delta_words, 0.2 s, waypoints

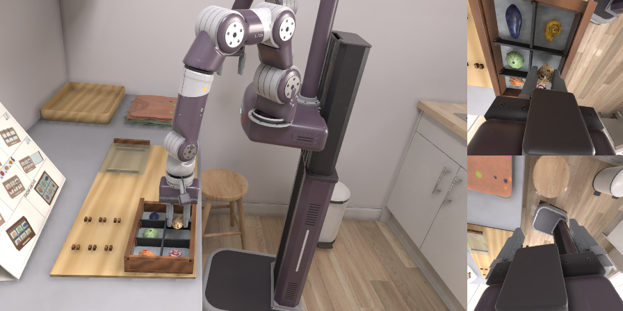R 32 412 1526, 0 100 0, 88 0 48, 94. L -76 609 735, 1 100 0, 100 -1 7, 31. Base. Camera 1488, 6 47 88, 99 -12 0

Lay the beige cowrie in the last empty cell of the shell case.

R right 0 L right 2 down 18 ccw 2 close 2 B500500500
